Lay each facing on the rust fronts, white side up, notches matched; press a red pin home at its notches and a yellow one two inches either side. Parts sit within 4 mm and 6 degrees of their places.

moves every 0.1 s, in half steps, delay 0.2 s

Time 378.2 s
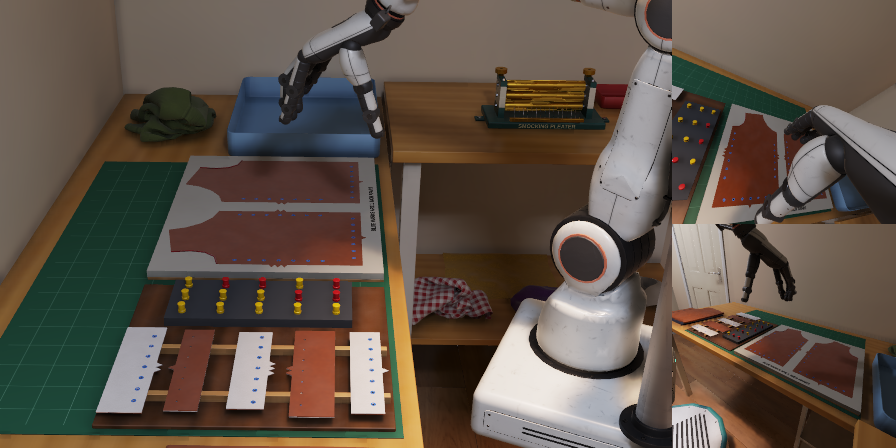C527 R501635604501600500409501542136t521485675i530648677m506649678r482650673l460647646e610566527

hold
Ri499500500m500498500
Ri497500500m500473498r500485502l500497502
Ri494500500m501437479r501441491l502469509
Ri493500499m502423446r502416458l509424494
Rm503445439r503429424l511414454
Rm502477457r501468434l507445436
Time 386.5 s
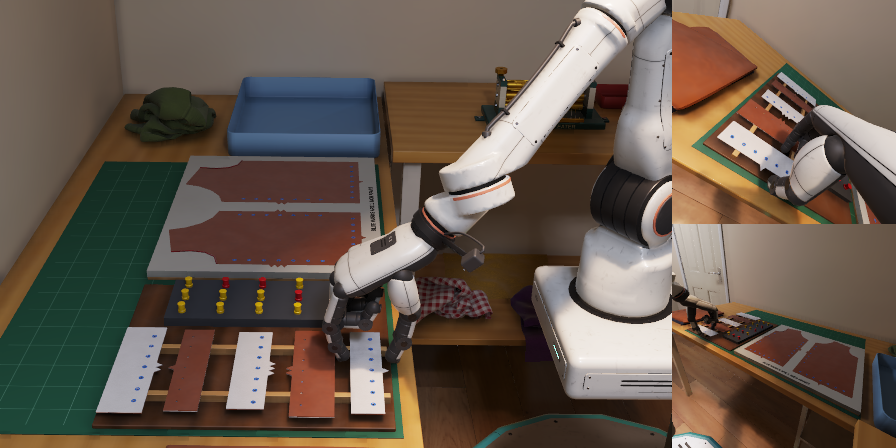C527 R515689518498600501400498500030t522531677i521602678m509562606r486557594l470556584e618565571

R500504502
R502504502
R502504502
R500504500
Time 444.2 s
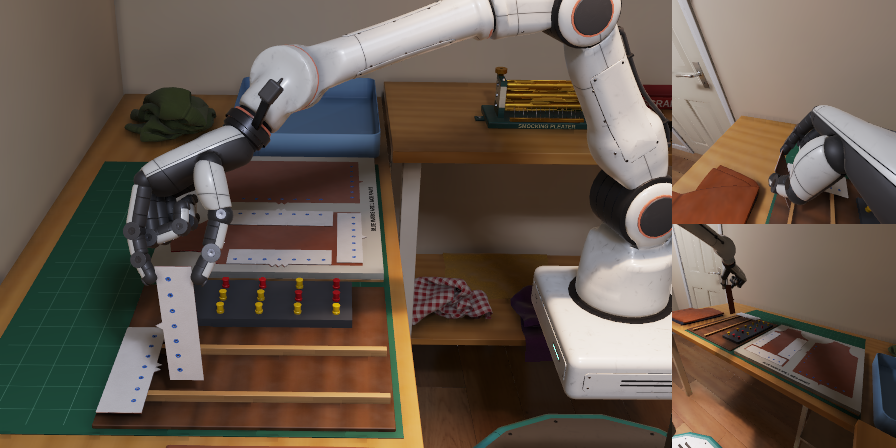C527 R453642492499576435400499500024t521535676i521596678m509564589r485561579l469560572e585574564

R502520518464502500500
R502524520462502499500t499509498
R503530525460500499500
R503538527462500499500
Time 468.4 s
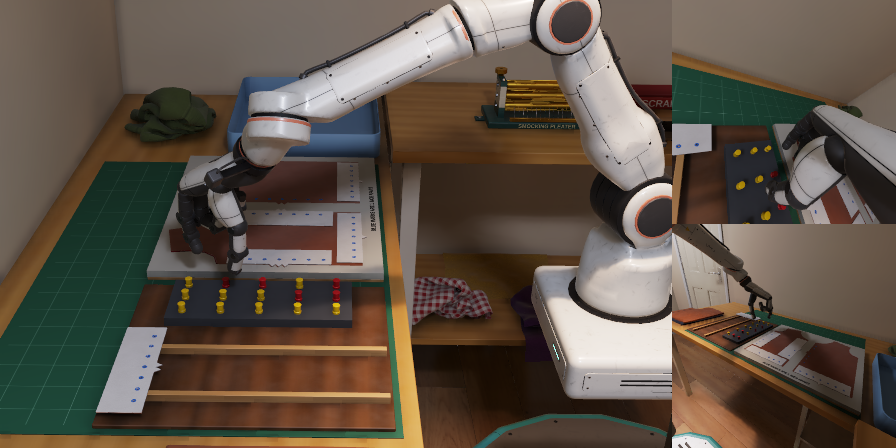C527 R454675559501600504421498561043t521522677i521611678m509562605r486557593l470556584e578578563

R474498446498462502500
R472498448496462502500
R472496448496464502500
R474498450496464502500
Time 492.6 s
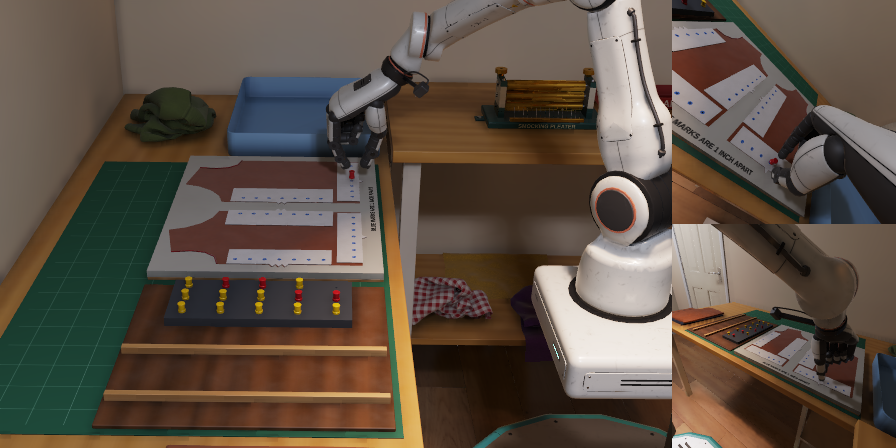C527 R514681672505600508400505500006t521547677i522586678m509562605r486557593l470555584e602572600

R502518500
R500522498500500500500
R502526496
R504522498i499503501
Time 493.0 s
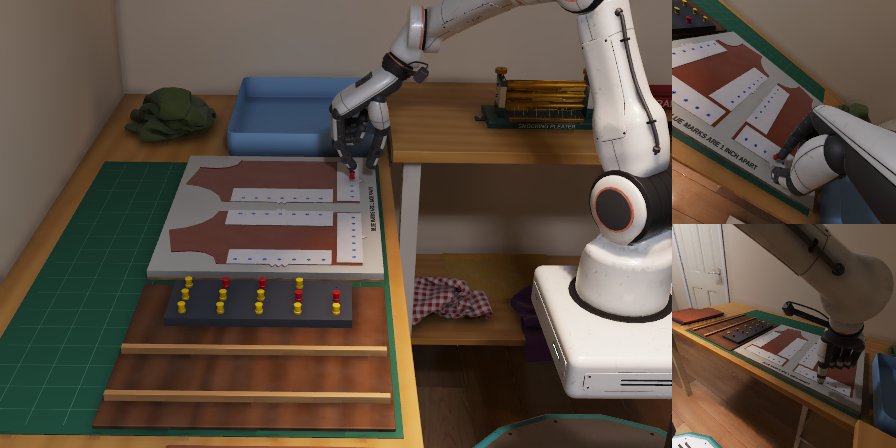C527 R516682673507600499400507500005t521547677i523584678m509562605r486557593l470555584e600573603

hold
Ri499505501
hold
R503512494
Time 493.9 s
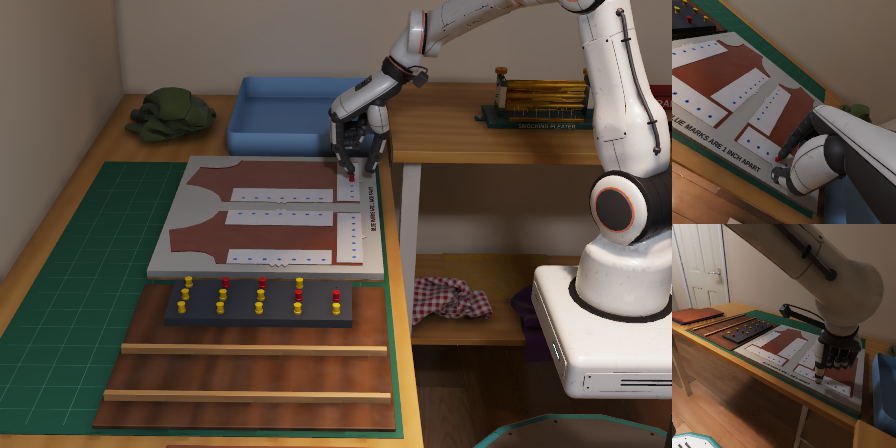C527 R514682669507600500400507500007t521547677i522589679m509562605r486557593l470555584e602572599

R464478399509500505500i500497499
R462484395509500505500i500498499
R462490397510498503500
R462496397508498503500
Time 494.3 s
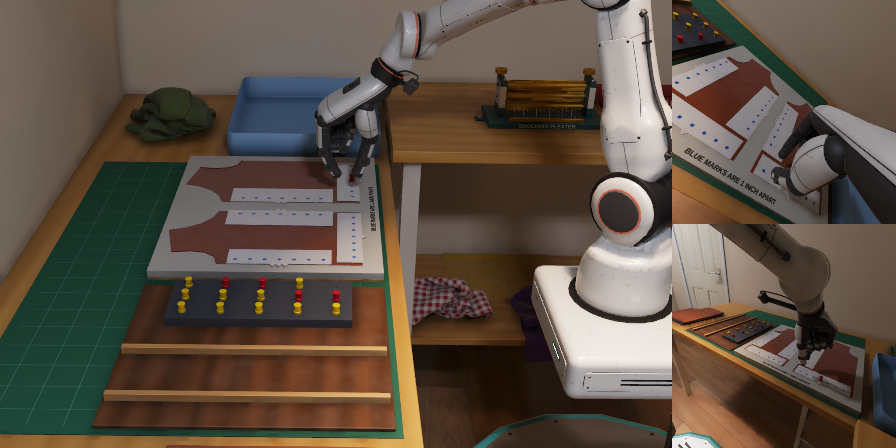C527 R506677649504600507400504501006t521547677i522587678m509562605r486557593l470555584e608567586

R464498395507500505500
R464498395507500505500
R464498395508498503500
R463500403508500503500
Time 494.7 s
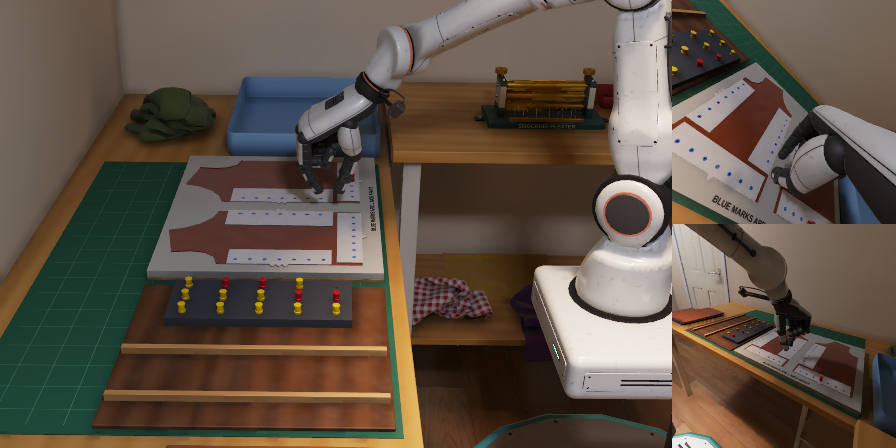C527 R498677627502599515400502501006t521547677i522586678m509562605r486557593l470555584e612566578

R467500405507500505500
R467500403505500505500
R467498405506500503500
R465500405508500503500
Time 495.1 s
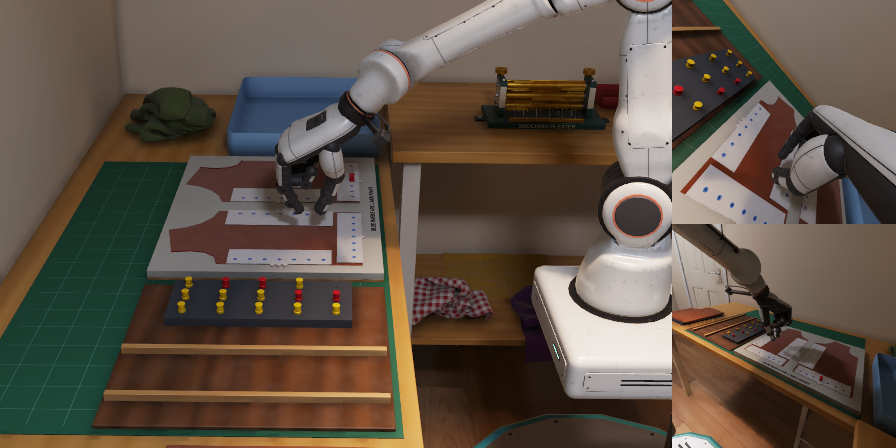C527 R490677605500597522400500500006t521547677i522586678m509562605r486557593l470555584e612566575

R464502401508498503500
R464504397508498503500
R466506401505500505500
R468510412504500502500
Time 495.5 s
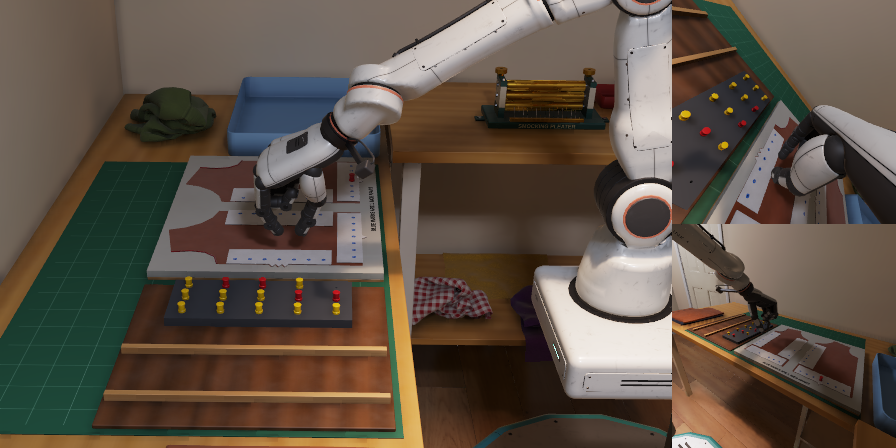C527 R481677584499596529400499499006t521547677i522586678m509562605r486557593l470555584e606567573

R474514428
R483522456
R494526481
R500518496
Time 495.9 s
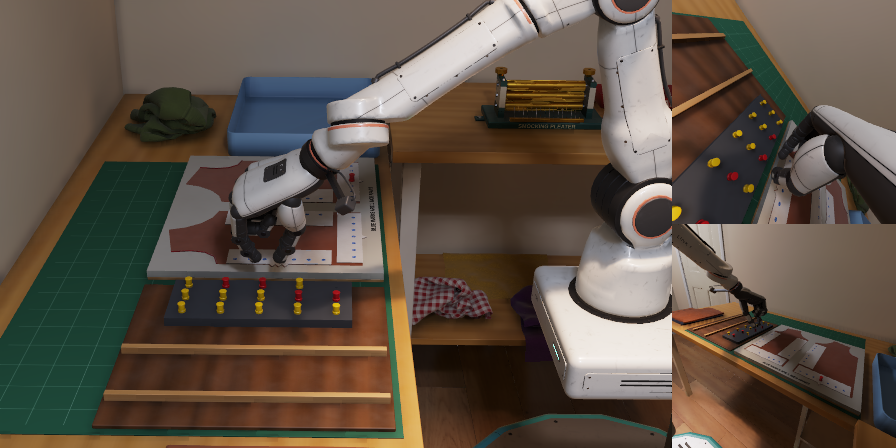C527 R475680566498595532400498500006t521547677i522586678m509562605r486557593l470555584e598569568

R502504502
R502498504498500502500
hold
hold
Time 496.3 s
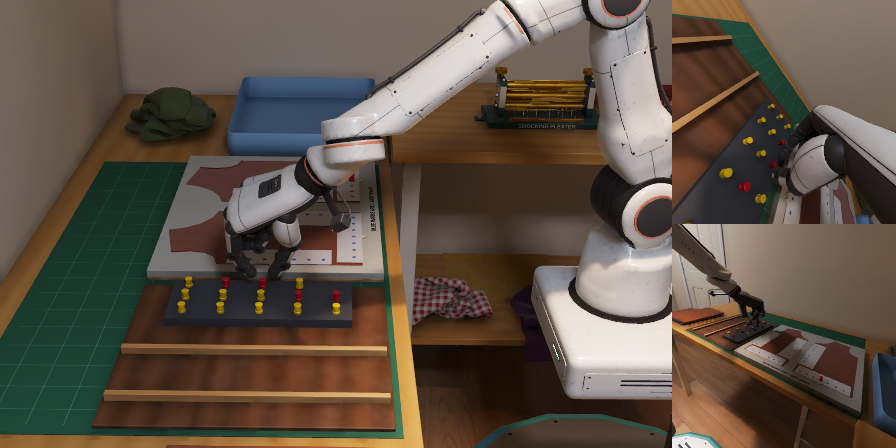C527 R474683565498595532400498499006t521547677i522586678m509562605r486557593l470555584e596569568

hold
hold
R502498502
hold
R502498502
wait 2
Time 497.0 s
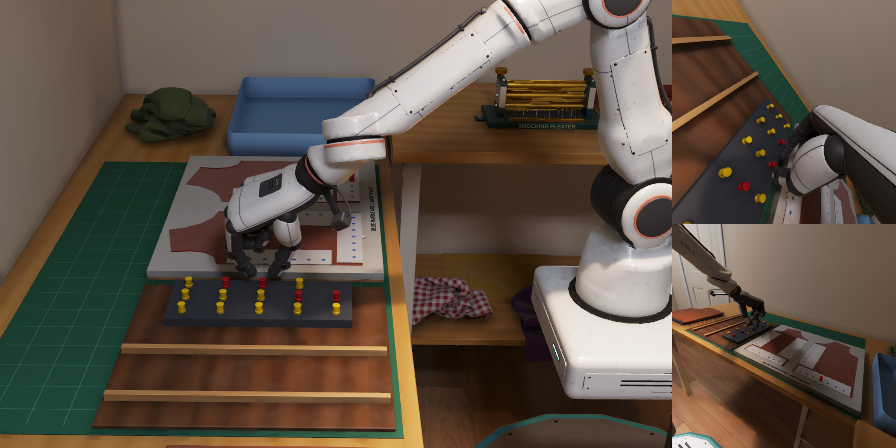C527 R474683565497595531400497499006t521547677i522586678m509562605r486557593l470555584e597569568

R502504502
R502510502
R502514500
R502514500
hold
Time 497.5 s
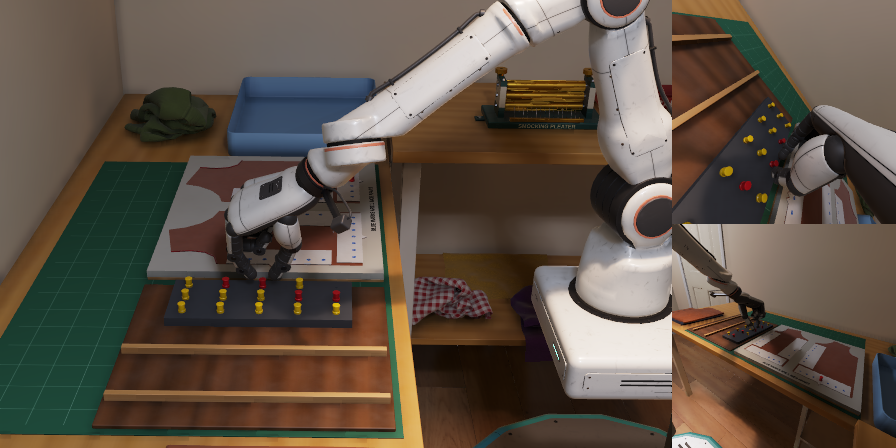C527 R474685565497595531400497499006t521547677i522586678m509562605r486557593l470555584e596570568

R502502502
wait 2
Rt500503500i500498500
Rt500505500i500496500
Rt500505500
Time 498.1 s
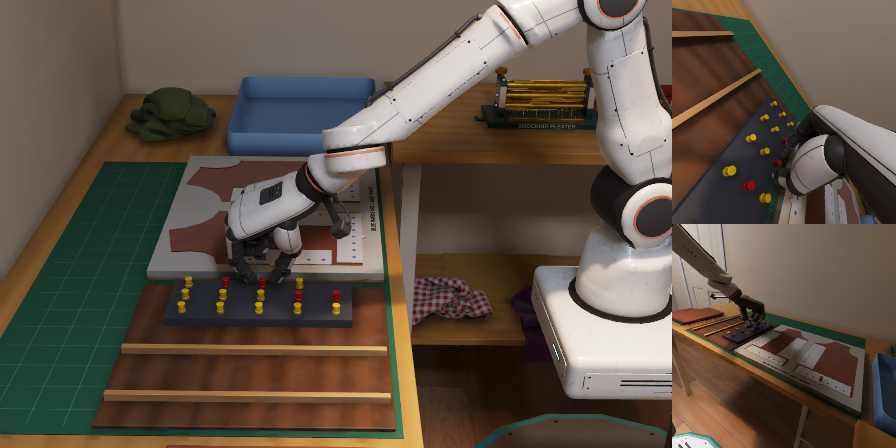C527 R474686566497595531400497499005t521547677i522585678m509562605r486557593l470555584e595570568

Rt500505500i500496500
Rt500501500i500501500
Rt501507498i501493498m500500499r500500499l500501499
Rt502514495i503486495m500499495r500500496l501501497
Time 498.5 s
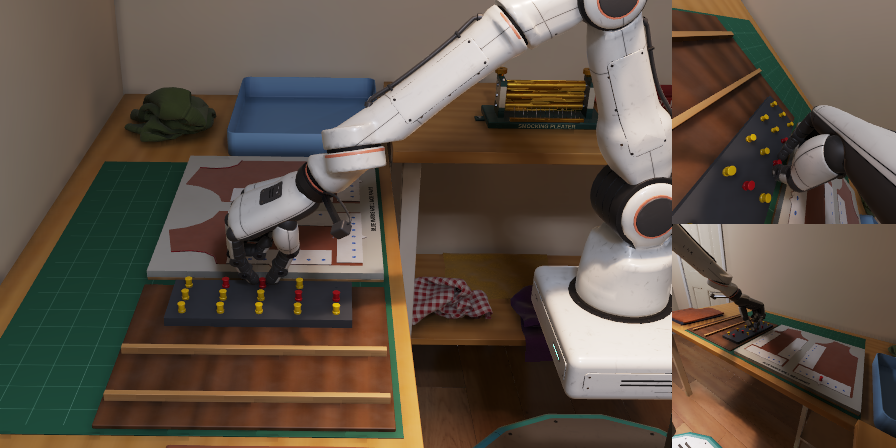C527 R474686566497595531400497499000t521552677i522583678m509562605r486557593l470555584e595570568

Rt502519493i503480493l501501496
R502496500m500500495r500500496l501501496
R502484500i503481493m500500495r500500496l501501496
R502468502t502518494r500500496
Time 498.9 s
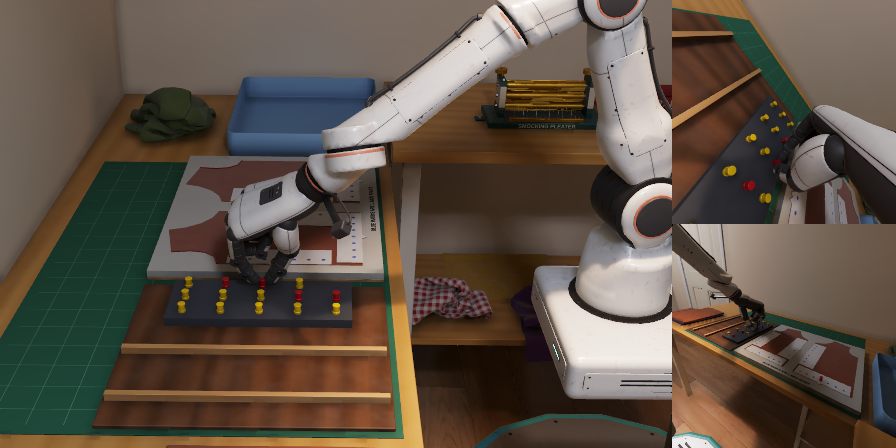C527 R474686565497595531400497499000t521554676i523581678m509561600r486557589l470556580e595570568

R500454514m500500496r500501496l500501497
R502448531m500500496r499501496l500501497
R503454559
R504466583m500500496r499501496l500501497
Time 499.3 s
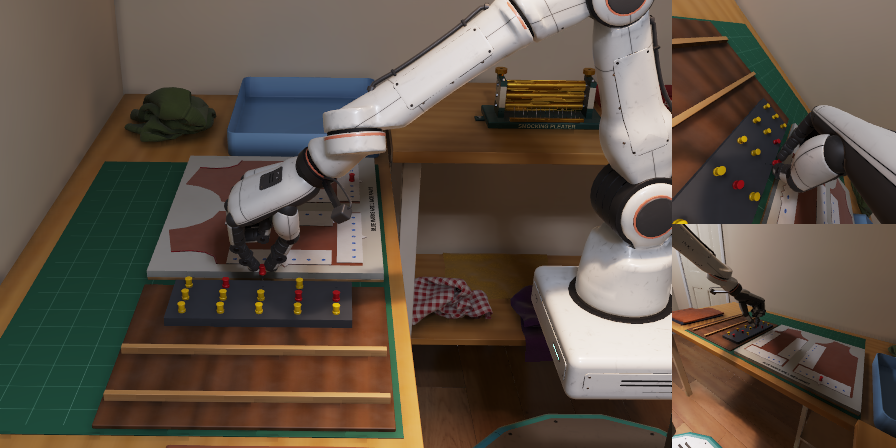C527 R474678568497595531400497499000t521554676i523581678m509562595r486558584l470558576e600568569

R504478595
R504486599m500501497r500502498l500501498
R504494599
R506496601m500502498r500502499
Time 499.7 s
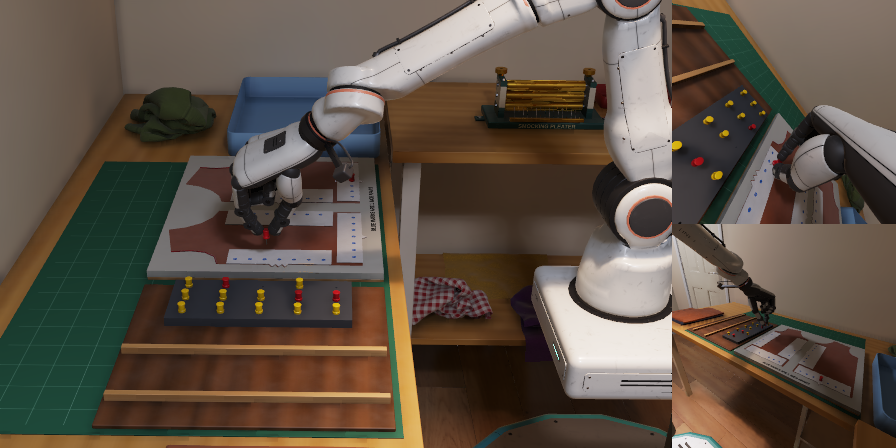C527 R475672588497595530400497499000t521554676i523581678m509562591r486559580l469559573e604567573

R506496601
R504498601
R504498599
R504498599
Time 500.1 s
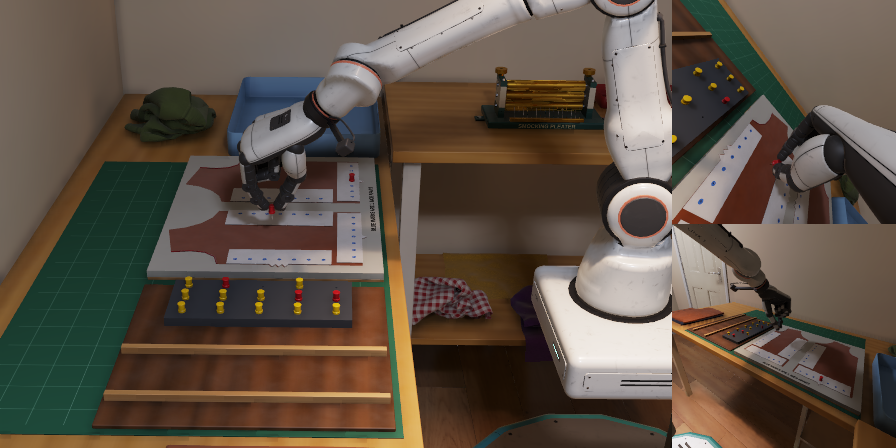C527 R476672610497595530400497499000t521554676i523581678m509564589r486560580l469559573e603568577

R504500599
R506504601
R506506599
R505510593
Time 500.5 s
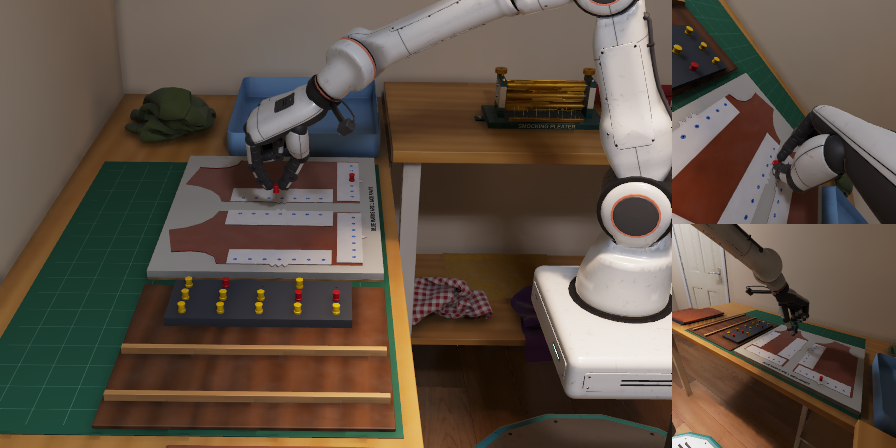C527 R476673632498595530400498499000t521554676i523581678m509564589r486560580l469559573e599569583

R505520577
R503528557
R502530531
R503528510
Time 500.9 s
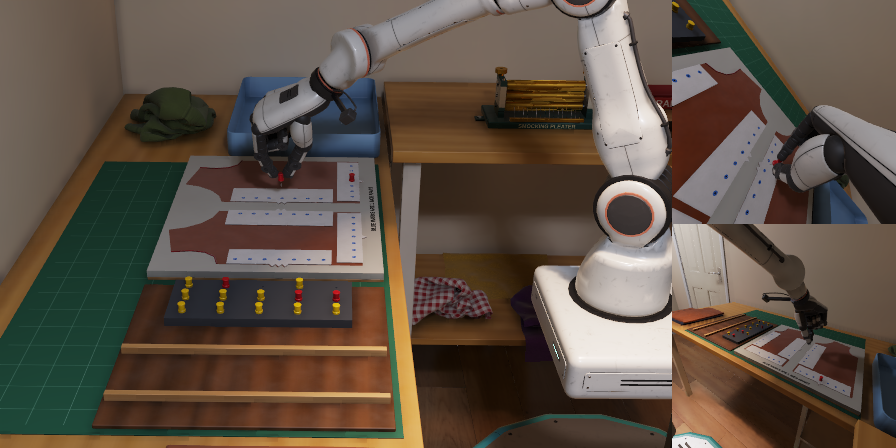C527 R477677649498595530400498499000t521554676i523581678m509564589r486560580l469559573e594572589

R502516498
hold
R502498498
hold
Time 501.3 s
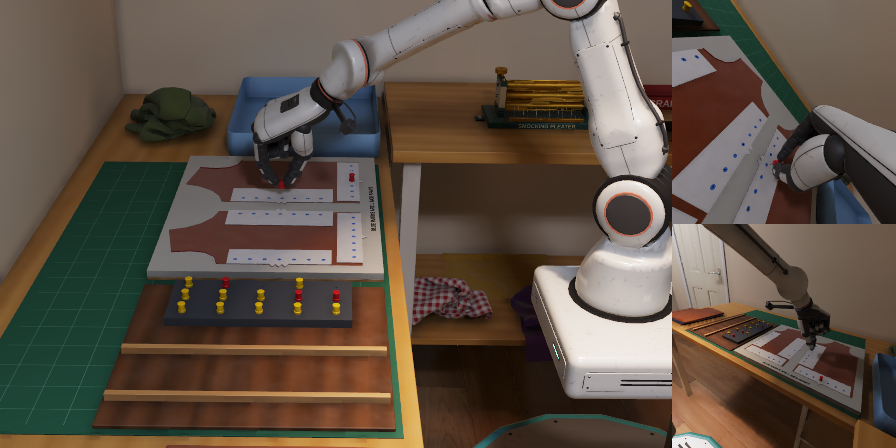C527 R477681650497595530400497499000t521554676i523581678m509564589r486560580l469559573e592572591

hold
R502502500
R502506500502498500500
R502508500
R502506498
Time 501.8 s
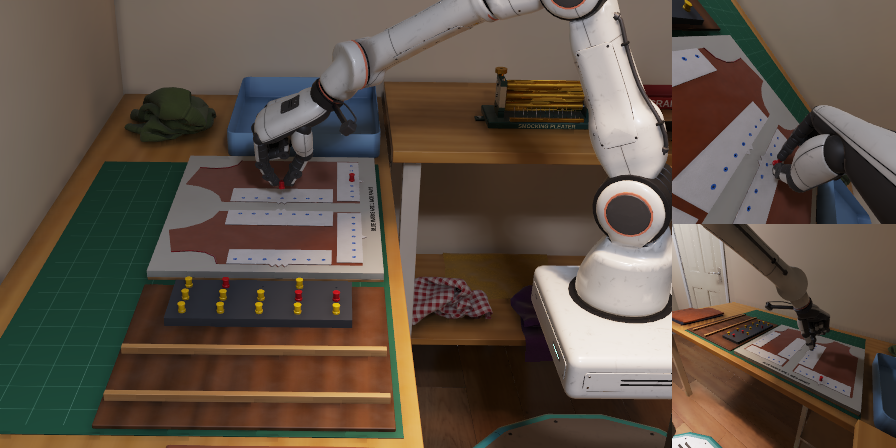C527 R477682650497595531400497499000t521554676i523581678m509564589r486560580l469559573e592572591

hold
R502502498
hold
R502502500
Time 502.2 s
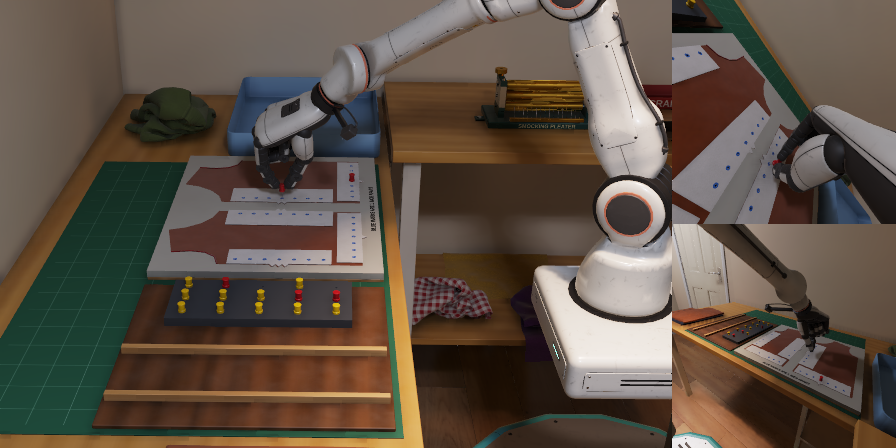C527 R477683650497595531400497499000t521554676i523581678m509564589r486560580l469559573e592573591

R502502500
R502502500
R500502498
R500504498t501511496i502490496r499501499
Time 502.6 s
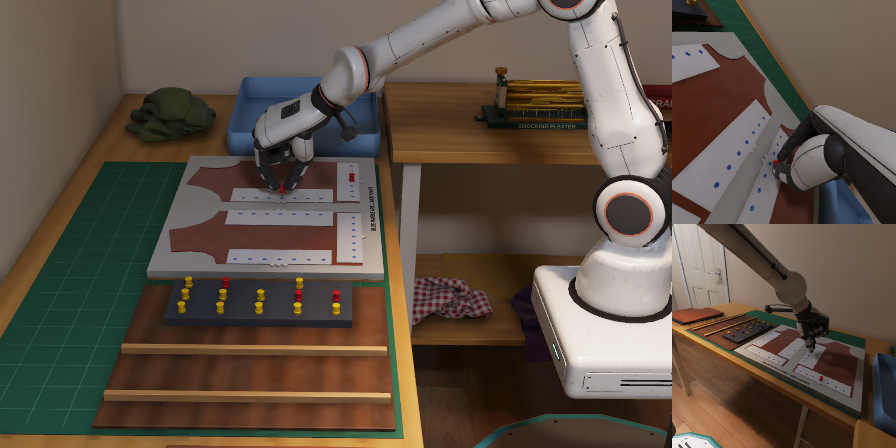C527 R477684650497595531400497498000t522559675i524575676m509564589r486560580l469559573e591573591

R502506500t501513495i502488495
R502504500t499499502i499503503m499498516r500496514l501496512
hold
Rt500500502i500500502
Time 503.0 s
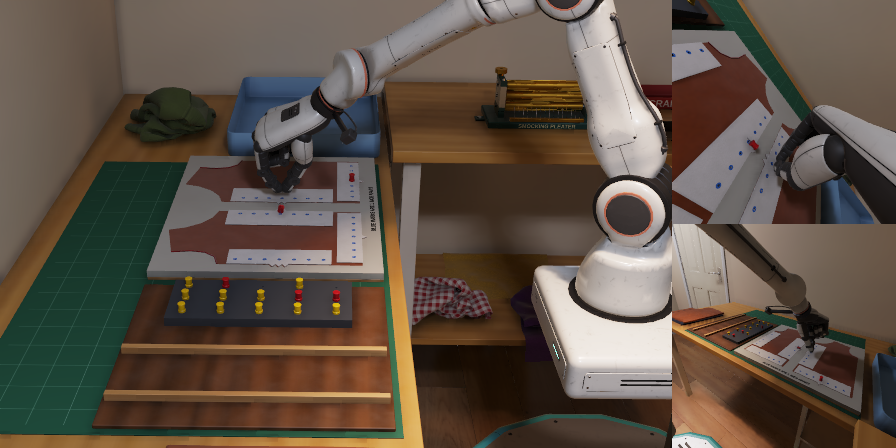C527 R477686650497595531400497499000t522559675i524576677m509563593r486559582l469558575e591573591

R502494500t500493500i499505500
R502478500t500489500i499509500m500500501
R502464500i499509500
R502460498i499505500
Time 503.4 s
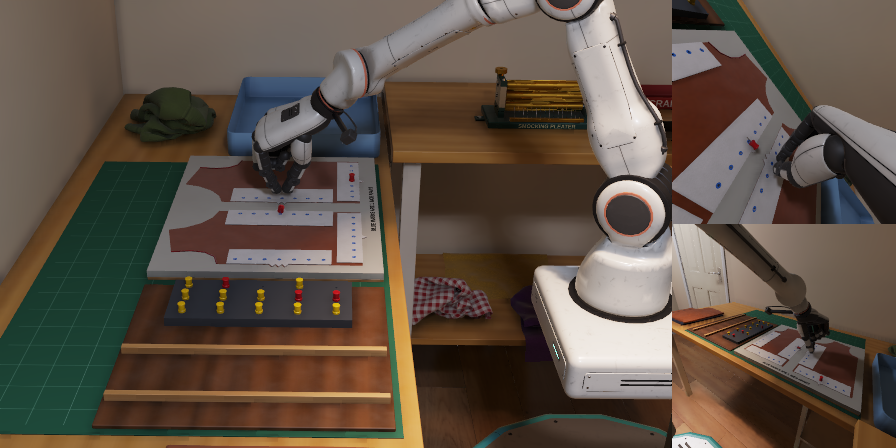C527 R477684650497595531400497498000t521552677i523581678m508562605r486557594l470555585e591573591

R502468498
R500480500
hold
hold
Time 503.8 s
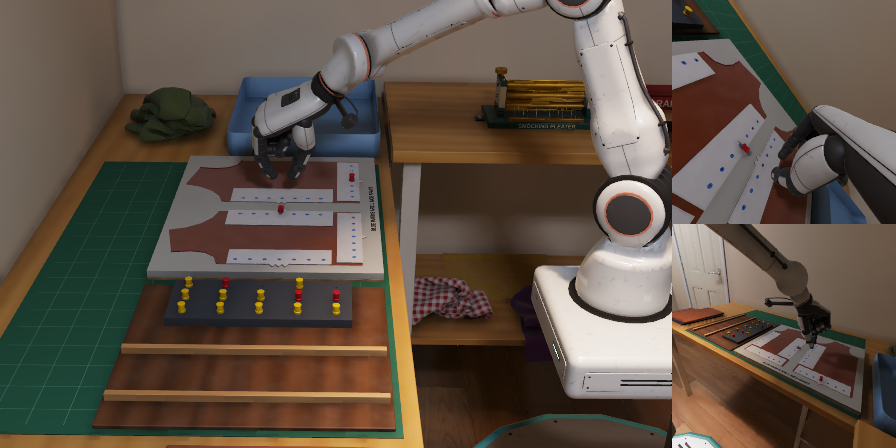C527 R477677650497595531400497499006t521547677i522585678m509562606r486557594l470555585e594572590

hold
hold
hold
R502500496
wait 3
